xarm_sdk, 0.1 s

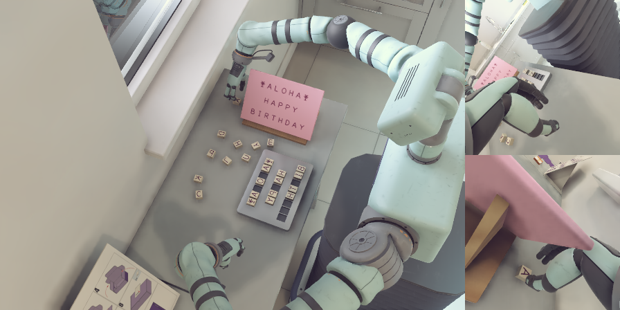R 578 -273 56, 0 0 -100, 23 97 0, 31, tips 13 17 104, 18 61 105, 3 61 105. L 365 262 117, 0 0 -100, 34 94 0, 32, tips 13 -17 104, 18 -61 105, 3 -62 105. Base. Camera 134 608 1403, 24 -43 -87, -92 -39 -6
right.set_servo_cartesian([578.3, -273.0, 56.4, 179.8, 0.1, 166.7])
right.set_gripper_position(331)
right.move_thumb(13.3, 17.0, 104.3)
right.move_index(17.9, 60.8, 105.5)
right.move_middle(3.2, 61.2, 105.3)
left.set_servo_cartesian([365.4, 262.3, 117.0, 179.8, 0.0, 160.0])
left.set_gripper_position(335)
left.move_thumb(12.7, -17.3, 104.5)
left.move_index(17.7, -61.5, 105.3)
left.move_middle(3.2, -61.8, 105.1)
base.move(0.0, 0.0, 0.0)

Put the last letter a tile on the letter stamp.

right.set_servo_cartesian([578.9, -272.4, 33.6, 179.8, 0.0, 167.2])
right.set_gripper_position(330)
right.move_thumb(13.2, 17.1, 104.3)
right.move_index(18.0, 61.2, 104.7)
right.move_middle(3.2, 61.4, 104.7)
left.set_gripper_position(336)
left.move_thumb(12.9, -17.2, 104.5)
left.move_index(17.8, -61.2, 105.4)
left.move_middle(3.2, -62.3, 105.1)
base.move(0.2, 0.1, 0.0)
